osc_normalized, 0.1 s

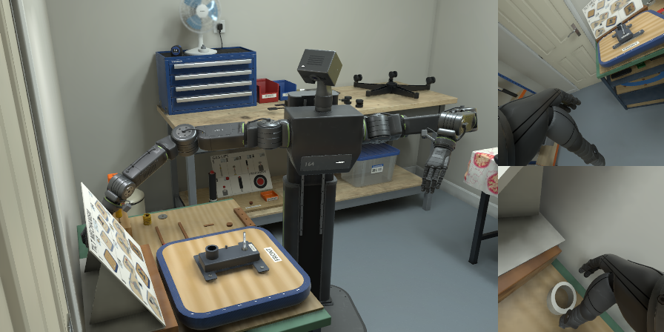R 266 -824 80, 0 0 -100, 37 -93 0, 74, tips 13 -4 104, 20 82 106, 5 82 105, -8 34 55, -18 33 50. L 430 249 292, 0 0 -100, -71 70 0, 81, tips 13 10 103, 18 -89 104, 3 -90 105, -11 -90 102, -24 -88 86. Base. Camera 1708 -471 890, -93 10 -36, 12 99 -1

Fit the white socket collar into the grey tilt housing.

[-0.004, -0.001, -0.008, 0.000, 0.000, 0.000, -0.83, 0.000, 0.000, 0.000, 0.000, 0.000, 0.000, 0.000, 0.000, 0.000, 0.000, 0.000, 0.000, 0.000, 0.000, 0.000, -0.002, 0.000, 0.001, 0.000, 0.000, 0.000, -1.00, 0.000, 0.000, 0.000, 0.000, 0.000, 0.000, 0.000, 0.000, 0.000, 0.000, 0.000, 0.000, 0.000, 0.000, 0.000, 0.000, 0.000, 0.000]
